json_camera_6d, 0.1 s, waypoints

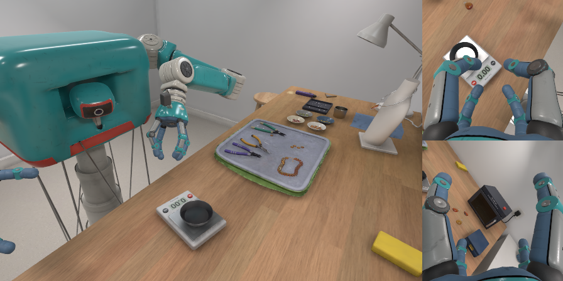R -275 84 301, 99 12 0, -6 48 -87, 126, tips 0 -73 123, 72 0 123, 0 72 123, -72 0 123. L -103 32 589, -7 98 -21, -72 -19 -67, 45, tips 0 29 123, 29 0 123, 0 -29 123, -30 0 123. Camera 480, 4 -86 -50
{"right": {"position": [-0.275, 0.084, 0.301], "rotation": [0.107, -0.867, -0.487, -0.064, 0.483, -0.873], "gripper": 0.126, "thumb": [0.000, -0.073, 0.123], "index": [0.072, 0.000, 0.123], "middle": [0.000, 0.072, 0.123], "ring": [-0.072, 0.000, 0.123]}, "left": {"position": [-0.103, 0.032, 0.589], "rotation": [0.690, -0.108, -0.716, -0.721, -0.193, -0.666], "gripper": 0.045, "thumb": [0.000, 0.029, 0.123], "index": [0.029, 0.000, 0.123], "middle": [0.000, -0.029, 0.123], "ring": [-0.030, 0.000, 0.123]}}

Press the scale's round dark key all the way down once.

{"done": true}
